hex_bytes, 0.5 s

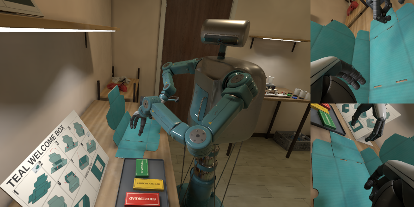R 37 532 1044, -8 99 -7, -78 -10 -62, 29, tips 16 16 107, 16 77 108, 6 44 74. L -64 498 831, -17 98 -9, 49 0 -87, 64, tips 15 -7 124, 21 -86 126, 4 -87 125. Base. Camera 611, 3 38 93, 100 -7 0

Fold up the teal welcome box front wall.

800800800800800800B2480080080080080080080080080080080080080080080055A80080080080080080080080080085F9515B9
